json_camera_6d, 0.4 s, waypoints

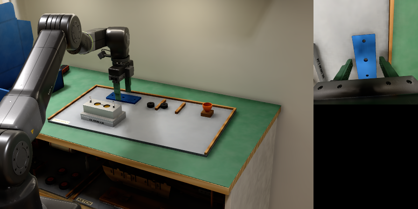R -129 -44 1643, 4 89 45, 44 -42 80, 67. Camera 720, -4 -89 -44
{"arm": {"position": [-0.129, -0.044, 1.643], "rotation": [-0.897, -0.166, 0.410, 0.440, -0.415, 0.796], "gripper": 0.067}}

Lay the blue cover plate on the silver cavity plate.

{"arm": {"position": [-0.129, -0.035, 1.648], "rotation": [-0.897, -0.166, 0.410, 0.440, -0.417, 0.795], "gripper": 0.067}}
